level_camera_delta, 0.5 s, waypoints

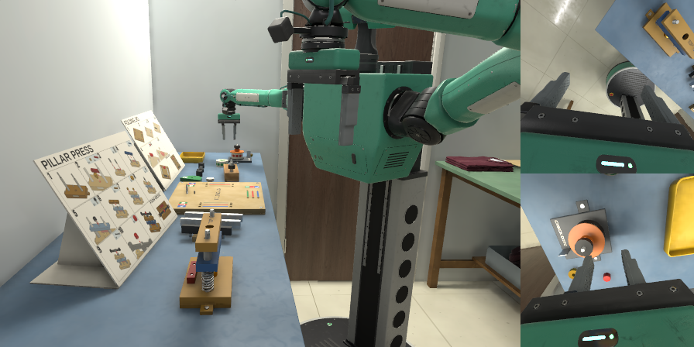R -153 311 1995, 1 100 -1, -100 1 -5, 43. L 92 83 608, 0 100 0, -54 0 84, 110. Base. Camera 431, 0 24 97, 100 -2 0

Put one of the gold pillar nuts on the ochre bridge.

R603557591500501501500 L500499500500500500500 B500500500
